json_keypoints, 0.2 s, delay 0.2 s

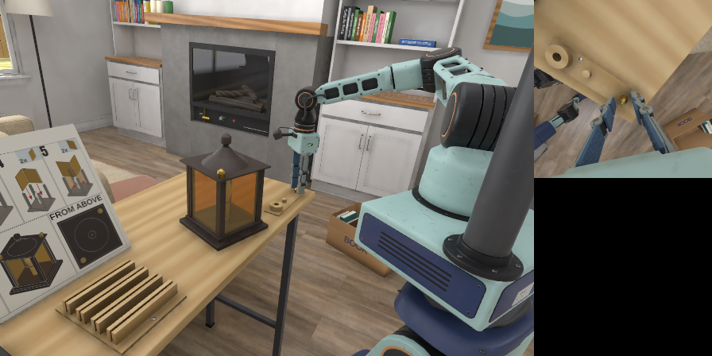R 551 -66 833, 0 -1 -100, 98 -19 0, 34. Base. Camera -228 571 1277, 77 -51 -39, -52 -85 8
{"arm": {"points": [551.7, -64.5, 953.1, 524.5, -60.6, 833.2, 577.9, -70.7, 833.1]}, "base": [0.0, 0.0, 0.000]}

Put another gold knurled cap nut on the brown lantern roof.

{"arm": {"points": [551.5, -64.4, 943.7, 524.4, -60.5, 823.7, 577.7, -70.6, 823.6]}, "base": [-0.1, 0.1, 0.000]}
